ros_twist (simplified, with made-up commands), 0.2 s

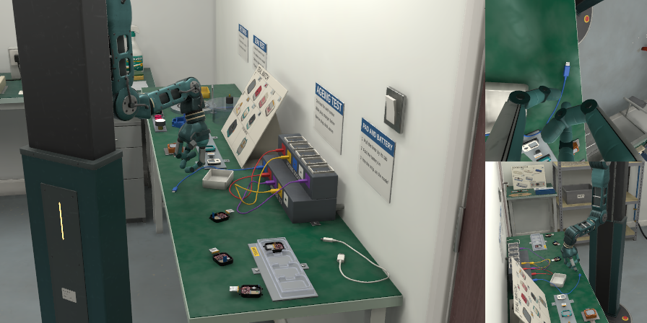R 310 -42 71, -9 33 -94, 4 94 33, 22, tips 0 -18 147, -18 -11 98, -16 9 153. Base. Camera -1230 -1051 775, 83 43 -35, 46 -89 1

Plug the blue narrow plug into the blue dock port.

twist: {linear: {x: -0.009, y: 0.003, z: -0.010}, angular: {x: -0.04, y: 0.00, z: 0.34}}
gripper: {position: 0.022}
thumb: {thumb_x: 0.000, thumb_y: 0.000, thumb_z: 0.000}
index: {index_x: 0.000, index_y: 0.000, index_z: 0.000}
middle: {middle_x: 0.000, middle_y: 0.000, middle_z: 0.000}
cmd_vel: {linear: {x: 0.000, y: 0.000}, angular: {z: 0.00}}
